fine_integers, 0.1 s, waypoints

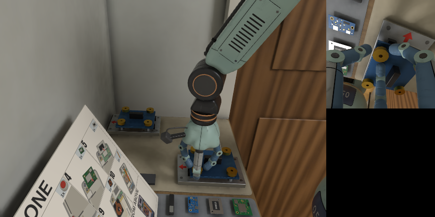R 376 -83 54, -1 0 -100, -16 -99 0, 34, tips 0 -25 146, 22 12 147, -21 13 146. Base. Camera 448 419 519, 4 -86 -50, -100 -5 2
37560,-8340,5357,-31278,2578,90,3379,0,-2519,14630,2172,1194,14664,-2125,1260,14648,0,0,0

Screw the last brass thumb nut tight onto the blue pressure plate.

37576,-8326,5120,-31387,-1216,94,3318,0,-2536,14720,2202,1226,14689,-2103,1258,14644,-39,-21,1
